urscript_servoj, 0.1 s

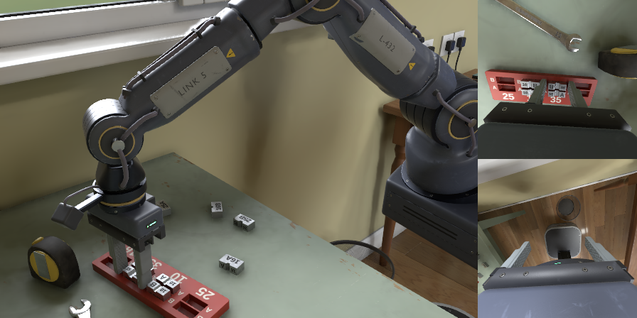R joints -41 37 -2 73 -14 84 42, 444 41 255, 0 0 -100, 0 -100 0, 110. L joints 72 34 -9 68 1 58 -150, 167 730 27, 0 0 -100, 94 33 0, 43. Torso joints 462. Camera -365 880 474, 76 -48 -45, -54 -84 -1
servoj([-0.7105, 0.6422, -0.0305, 1.2684, -0.2515, 1.4612, 0.7406]) # right
rq_move(0) # right
servoj([1.2648, 0.5931, -0.1512, 1.1897, 0.0172, 1.0173, -2.6185]) # left
rq_move(155) # left
set_torso([0.462])

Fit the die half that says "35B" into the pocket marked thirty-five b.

servoj([1.2648, 0.5875, -0.1518, 1.1867, 0.0160, 1.0250, -2.6188]) # left
rq_move(141) # left
